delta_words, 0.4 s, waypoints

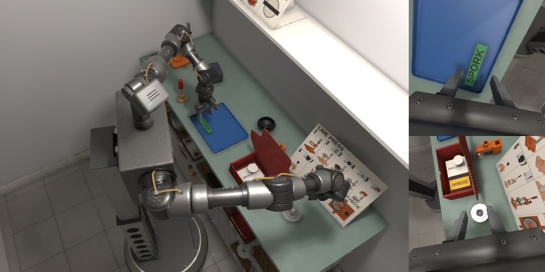R 443 1271 623, -24 87 43, 88 0 48, 39. L 3 1424 1159, 1 100 -2, -82 0 -58, 58. Base. Camera 1531, 0 81 58, 100 0 0

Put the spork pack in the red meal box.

R right 0 L left 9 down 2 away 16 tipaway 1 cw 4 tipleft 1 B500500500
